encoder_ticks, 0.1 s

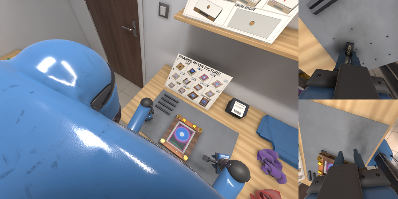R joints -2 -19 130 1 -97 60, 357 -203 123, 24 3 -97, -81 -54 -22, 34. L joints 16 -17 112 1 -96 -47, 314 278 28, 0 -2 -100, -51 -86 1, 21. Torso joints 732. Base. Camera 77 41 863, 38 35 -86, 68 -74 0
2023,1826,3530,2060,948,2728,34,2232,1850,3328,2059,961,1513,21,732,0,0,2048

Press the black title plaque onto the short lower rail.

2016,1829,3529,2057,946,2733,34,2236,1853,3324,2050,971,1508,0,732,0,0,2048
